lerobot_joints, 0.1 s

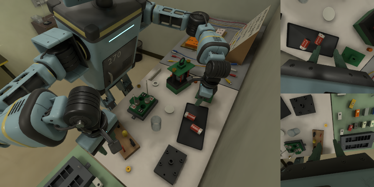R joints 110 76 -79 119 97 -102 38, 385 -386 278, 0 0 -100, 9 -100 0, 38. L joints 102 16 -94 72 95 -86 -107, 524 65 126, -16 -4 -99, -29 96 0, 43. Torso joints 471. Base. Camera 615 -447 731, -45 48 -75, 80 60 -10
{"right_j1.pos": 110.3, "right_j2.pos": 76.5, "right_j3.pos": -78.9, "right_j4.pos": 118.5, "right_j5.pos": 97.2, "right_j6.pos": -101.6, "right_j7.pos": 37.5, "right_grip.pos": 35, "left_j1.pos": 101.5, "left_j2.pos": 15.7, "left_j3.pos": -94.0, "left_j4.pos": 72.1, "left_j5.pos": 94.8, "left_j6.pos": -85.6, "left_j7.pos": -107.3, "left_grip.pos": 39, "t1.pos": 471.1, "forward.pos": 0.0, "left.pos": 0.0, "turn_left.pos": 0.0}

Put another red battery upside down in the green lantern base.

{"right_j1.pos": 110.3, "right_j2.pos": 76.5, "right_j3.pos": -78.9, "right_j4.pos": 118.5, "right_j5.pos": 97.2, "right_j6.pos": -101.6, "right_j7.pos": 37.5, "right_grip.pos": 35, "left_j1.pos": 100.0, "left_j2.pos": 9.6, "left_j3.pos": -94.2, "left_j4.pos": 63.9, "left_j5.pos": 93.9, "left_j6.pos": -86.6, "left_j7.pos": -119.2, "left_grip.pos": 36, "t1.pos": 471.1, "forward.pos": -0.2, "left.pos": -0.2, "turn_left.pos": 0.0}
